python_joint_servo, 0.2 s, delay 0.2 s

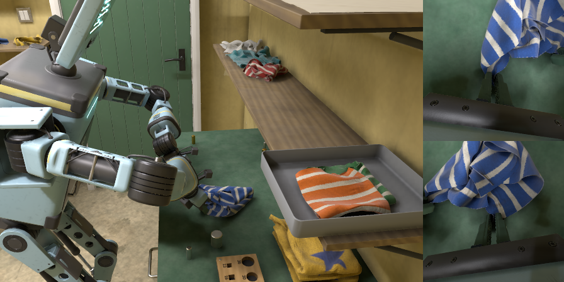R joints 109 29 -122 108 -134 45 66, 490 -76 815, 39 27 -88, 59 -80 2, 10. L joints 88 29 -99 113 -145 75 76, 459 63 816, 46 -11 -88, -31 -95 -4, 9. Torso joints 451. Base. Camera 413 -1032 1600, 10 88 -47, 99 -11 0
right.servo_j([1.900, 0.500, -2.122, 1.888, -2.340, 0.784, 1.153])
right.gripper.move(0.010)
left.servo_j([1.537, 0.501, -1.721, 1.977, -2.533, 1.305, 1.326])
left.gripper.move(0.009)
torso.move(0.451)
base.move(0.000, 0.000, 0.000)

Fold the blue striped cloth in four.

right.servo_j([1.895, 0.498, -2.123, 1.878, -2.348, 0.789, 1.154])
right.gripper.move(0.008)
left.servo_j([1.535, 0.501, -1.724, 1.972, -2.533, 1.297, 1.318])
left.gripper.move(0.008)
